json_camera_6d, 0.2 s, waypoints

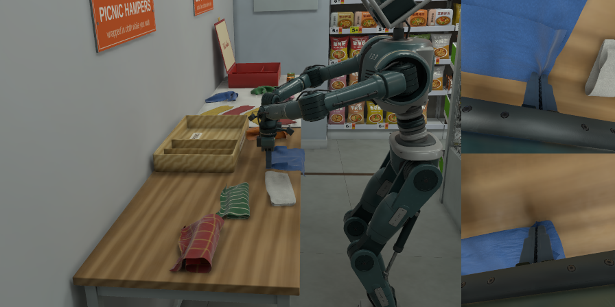R 174 -22 2093, 4 94 33, 13 -33 93, 2. L 149 43 1916, 4 94 34, -14 34 -93, 2. Base. Camera 706, -4 -94 -34
{"right": {"position": [0.174, -0.022, 2.093], "rotation": [-0.990, -0.005, 0.139, 0.133, -0.331, 0.934], "gripper": 0.002}, "left": {"position": [0.149, 0.043, 1.916], "rotation": [0.989, 0.011, -0.146, -0.141, 0.339, -0.930], "gripper": 0.002}, "base": [0.000, 0.000, 0.000]}

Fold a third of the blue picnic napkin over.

{"right": {"position": [0.176, -0.023, 2.093], "rotation": [-0.990, -0.005, 0.139, 0.133, -0.332, 0.934], "gripper": 0.000}, "left": {"position": [0.152, 0.043, 1.916], "rotation": [0.989, 0.010, -0.146, -0.141, 0.339, -0.930], "gripper": 0.001}, "base": [0.000, 0.000, 0.000]}
